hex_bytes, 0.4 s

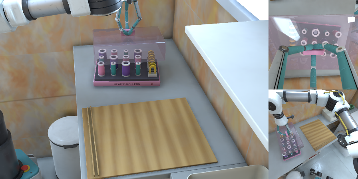R -24 617 1291, 0 100 0, -91 0 40, 9, tips 0 -5 199, 5 2 199, -19 11 200. Base. Camera 1678, 0 58 82, 100 0 0

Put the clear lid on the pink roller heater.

7618877FF7EA7F187EFFF800800800800800800800800800800800800
